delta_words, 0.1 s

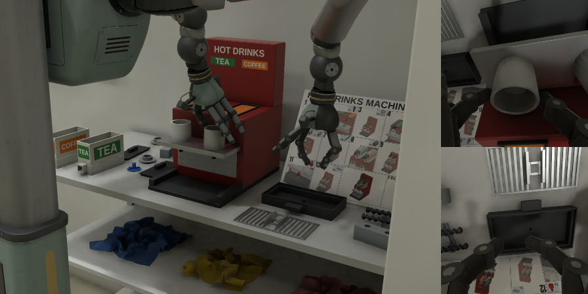R 242 428 1251, -4 100 1, -84 -4 54, 25, tips 0 -22 145, 23 103 129, 0 21 146, -23 103 129. L -10 383 1377, 24 94 24, -70 -1 72, 51, tips 0 36 145, 23 -85 142, 0 -33 147, -23 -80 144. Base. Camera 576, 0 30 95, 100 -2 0

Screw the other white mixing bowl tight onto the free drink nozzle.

R right 0 tipaway 0 close 1t500500500i500500500m500500500r500500500 L right 0 tipaway 0 open 2t500502500i500499499m500499500r500499500 B500500500
